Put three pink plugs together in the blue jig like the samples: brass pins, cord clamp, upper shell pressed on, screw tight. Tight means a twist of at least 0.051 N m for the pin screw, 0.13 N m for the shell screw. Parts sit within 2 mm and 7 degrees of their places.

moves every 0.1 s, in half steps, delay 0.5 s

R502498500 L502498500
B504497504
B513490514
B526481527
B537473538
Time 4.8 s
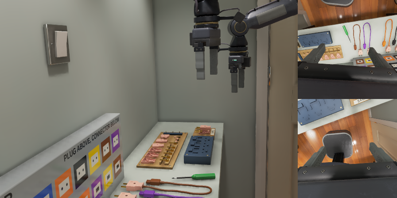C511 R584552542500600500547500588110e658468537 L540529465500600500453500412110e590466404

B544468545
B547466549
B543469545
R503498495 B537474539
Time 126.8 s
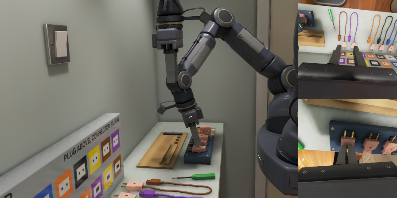C511 R539593510526597500504499600004e569488552 L514529448501600500475500403030e587466419

R500498500501500506500
R502500500501500512500
R502500500500500516500
R504500501500500520500
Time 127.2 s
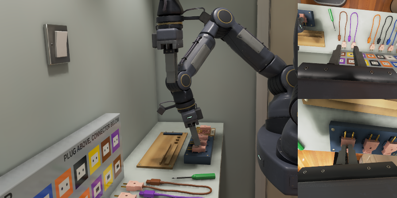C511 R539593511525597499504500600004e570488553 L514529448501600500475500403030e587466419

R504500501500500518500
R504500501501500512500
hold
hold
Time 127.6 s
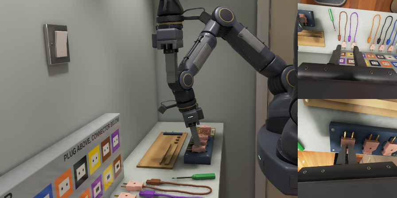C511 R539594511519598500504499600004e572485552 L514529448501600500475500403030e587466419

hold
R506500499500500510500
R508502498500500518500
R508504500
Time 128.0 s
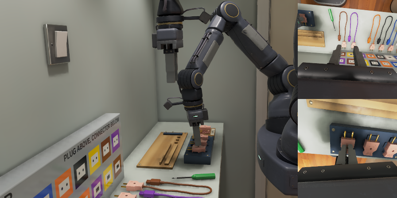C511 R540594511508600500505499600004e575482551 L514529448501600500475500403030e587466419

R506506501
R504504501500500500500
R504502501
R504502501
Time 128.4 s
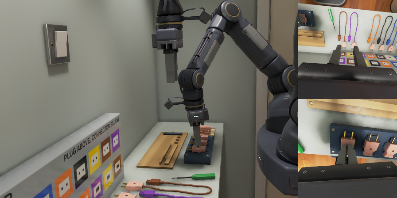C511 R540594510504600501504499600004e578480550 L514529448501600500475500403030e587466419

R502502502500500498510
R502502502500500498508
hold
hold
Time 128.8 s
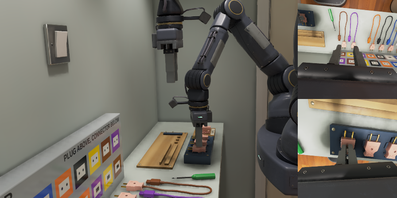C511 R540595510499600501504499600004e578480550 L514529448501600500475500403030e587466419

hold
hold
hold
hold
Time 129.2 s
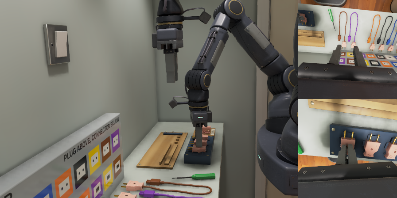C511 R540595511500600500504500600004e578480550 L514529448501600500475500403030e587466419

R501488506
R499480515500502500503
R492484537500504500500
R485492561500504500500
R480498584500506500500
R477498599500508500500
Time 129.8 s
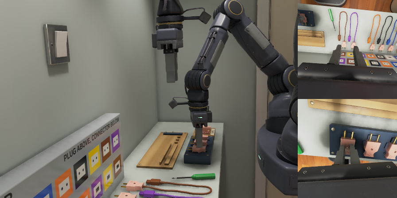C511 R540595511500600500504500600012e578480550 L514529448501600500475500403030e587466419

R476500604500510500500
R474498606500510502500
R476500604500508502500
R476498604500508500500
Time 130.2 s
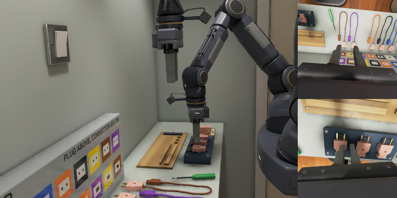C511 R538592520500600500507500600015e581479557 L514529448501600500475500403030e587466419

R476500604500508500500e508518547
R476500602500510500500
R476500606500510500500
R477500597500508500500
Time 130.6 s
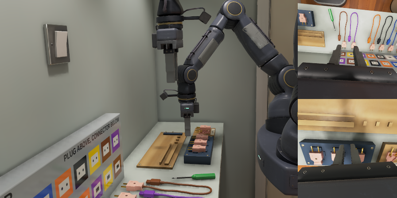C511 R533592542500600500514500599015e585480568 L514529448501600500475500403030e587466419

R480508586502506502500
R484518565502506502500
R492528537
R497530515500502500500
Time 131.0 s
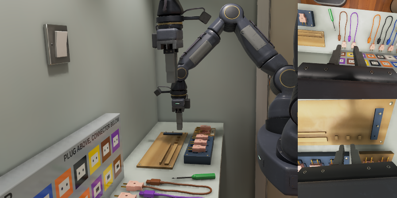C511 R527593564500600499520500598015e586484577 L514529448501600500475500403030e587466419

R501520504
hold
hold
hold
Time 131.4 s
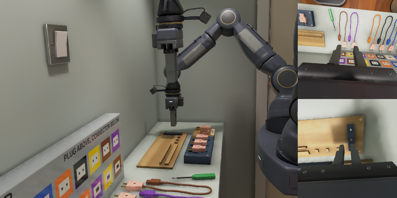C511 R523595581500600500525500597015e584488582 L514529448500600500475500403030e587466419

hold
R502506500
R502512500
R502514500
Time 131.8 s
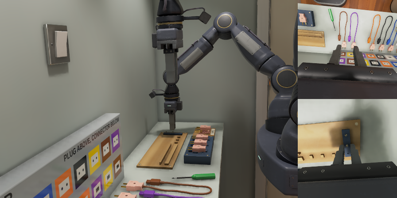C511 R523599582500600500525500597015e583490582 L514529448501600500475500403030e587466419

R502512498
hold
hold
hold
R500498500500500500485
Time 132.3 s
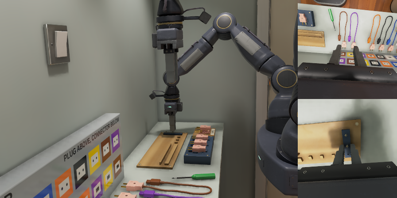C511 R523601582500600500525500597015e582491582 L514529448501600500475500403030e587466419

hold
hold
hold
hold
hold
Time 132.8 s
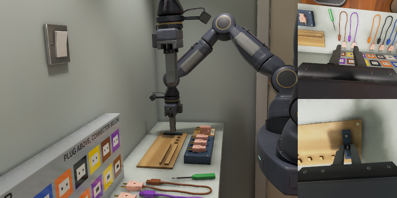C511 R523602581500600500525500597015e582491582 L514529448501600500475500403030e587466419

hold
hold
R502480500
R503460497
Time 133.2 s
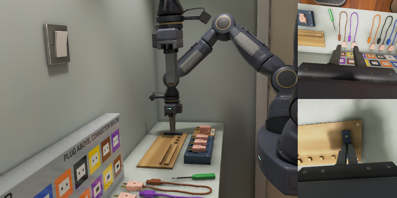C511 R523602581500600500525500597004e582491582 L514529448501600500475500403030e587466419

R507444486500498498500
R515444468499498496500
R524458441496498493500
R531478419495498489500
R536492406495498487500
R539496399495498487500
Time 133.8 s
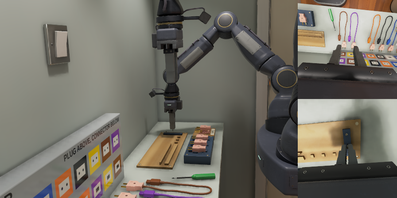C511 R523595580501600500525500597004e585488581 L514529448501600500475500403030e587466419

R541498399495498487500e487494476
R541498401495498487500e485498477
R541498401495498487500
R539500399495498487500
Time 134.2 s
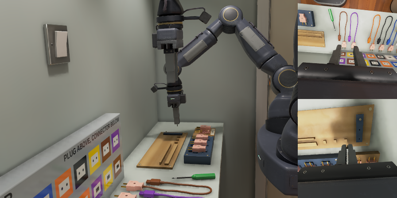C511 R529589565508600497523501597004e586483576 L514529448501600500475500403030e587466419

R535498410495498489500
R531500426496498491500
R520502452497498495500
R512506473499500496500
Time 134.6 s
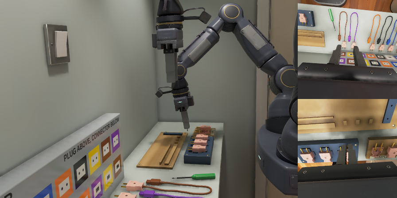C511 R537589544517598494522502597004e583482570 L514529448501600500475500403030e587466419

R506506488500500498500
R502504498
hold
R502500502
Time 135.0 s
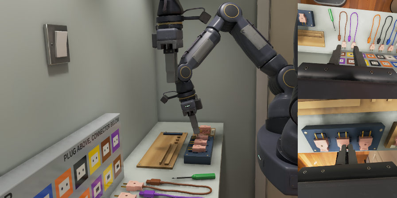C511 R543590528524597492521503598004e580482564 L514529448501600500475500403030e587466419

hold
hold
hold
hold
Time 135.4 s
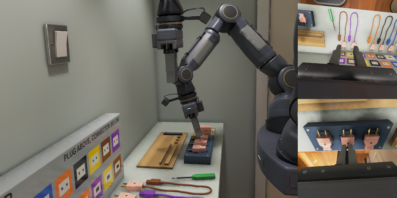C511 R543591526525597492521503598004e579483564 L514529448501600500475500403030e587466419

hold
R500504500498500498500
R500508502496500499500
R502510502
R502508500
R502506500
R502502500
hold
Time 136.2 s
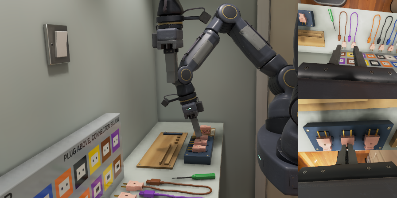C511 R543592526525596491521504598004e578484564 L514529448501600500475500403030e587466419

R502500500
hold
R500500500
hold
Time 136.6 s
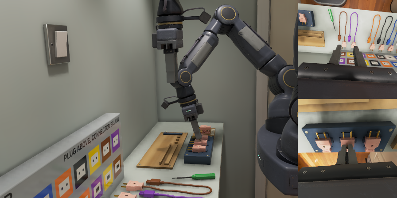C511 R543593526525596490521504598004e577484564 L514529448501600500475500403030e587466419

R500500502500500502500
R500500502501500504500
R500500500501500506500
R500500500503500512500
R502500500504502518500
R504500499502502520500
R506500499502500520500
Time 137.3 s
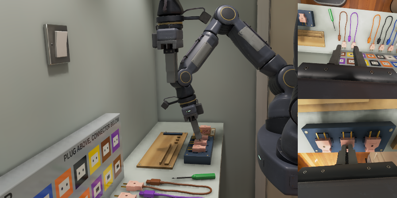C511 R543593526525596491521504598004e577484564 L514529448501600500475500403030e587466419

hold
R504500499501500504500
hold
hold
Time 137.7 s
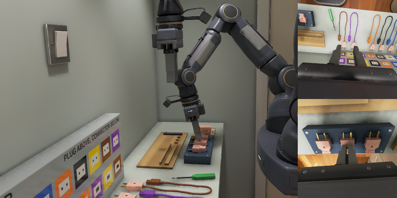C511 R543594526516598493521504598004e581481563 L514529448501600500475500403030e587466419

hold
R504500499502500510500
R506502499504500518500
R508504498503500514500
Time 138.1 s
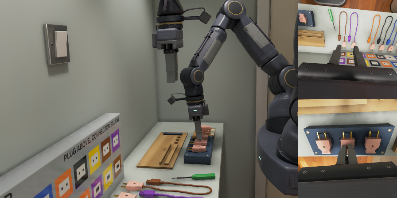C511 R544594526509599494521504598004e583479562 L514529448501600500475500403030e587466419

R506504501
R506506501500500500500
hold
hold
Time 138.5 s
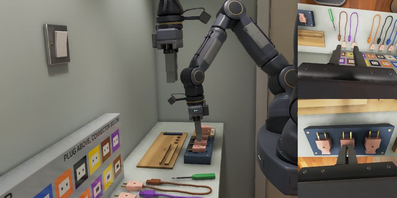C511 R544594526504600495520504598004e585478561 L514529448501600500475500403030e587466419

R502500500500500498510
R502500500500500498508
hold
hold
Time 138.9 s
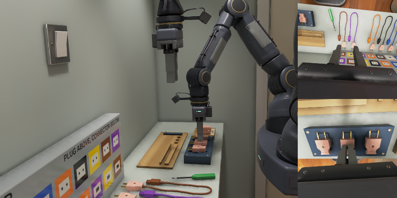C511 R544595526500600496520504598004e585477560 L514529448501600500475500403030e587466419

hold
hold
hold
hold
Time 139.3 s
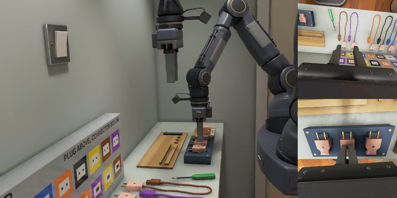C511 R544595526500600496520504598014e585477560 L514529448501600500475500403030e587466419

R499488506
R495480515500500502503
R484484536
R472494559
R461500581502502500500
R453500594502504500503
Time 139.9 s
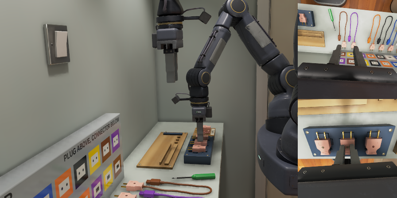C511 R544595526501600496520504598012e585477561 L514529448501600500475500403030e587466419

R450500599502504500500
R451498595502502500500
R451498595504502501500
R452498599e488528538
